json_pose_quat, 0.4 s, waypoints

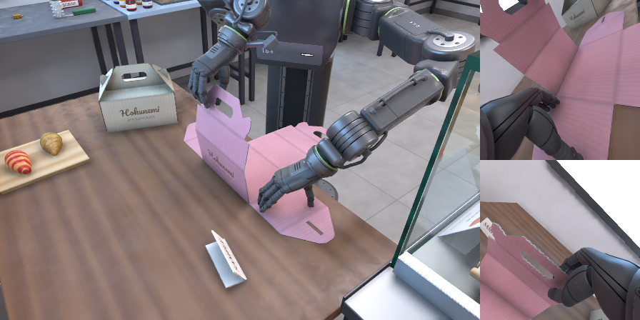R 522 -81 183, 10 -7 -99, 79 -60 12, 11, tips 13 23 105, 17 50 105, 3 44 105, -10 50 102, -23 45 92. L 591 106 12, 2 -3 -100, -28 96 -3, 81, tips 13 10 103, 18 -89 104, 3 -90 105, -11 -90 102, -24 -88 86. Base. Camera 1151 193 539, -76 -26 -60, -31 95 -1
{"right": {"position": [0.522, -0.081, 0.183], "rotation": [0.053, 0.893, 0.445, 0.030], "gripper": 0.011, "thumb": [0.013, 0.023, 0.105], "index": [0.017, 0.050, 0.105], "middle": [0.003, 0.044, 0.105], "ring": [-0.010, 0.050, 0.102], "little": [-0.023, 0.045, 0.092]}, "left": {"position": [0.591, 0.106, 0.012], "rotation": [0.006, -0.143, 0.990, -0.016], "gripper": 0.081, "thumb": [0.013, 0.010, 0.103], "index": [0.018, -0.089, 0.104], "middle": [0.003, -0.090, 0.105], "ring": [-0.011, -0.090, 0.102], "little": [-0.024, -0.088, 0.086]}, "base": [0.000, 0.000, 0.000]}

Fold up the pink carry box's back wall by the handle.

{"right": {"position": [0.522, -0.081, 0.182], "rotation": [0.054, 0.893, 0.445, 0.028], "gripper": 0.001, "thumb": [0.013, 0.033, 0.105], "middle": [0.004, 0.042, 0.105], "ring": [-0.011, 0.049, 0.103], "little": [-0.023, 0.044, 0.092]}, "left": {"position": [0.591, 0.106, 0.003], "rotation": [0.002, -0.146, 0.989, -0.011], "gripper": 0.072, "thumb": [0.016, 0.006, 0.104], "middle": [0.001, -0.086, 0.106]}}
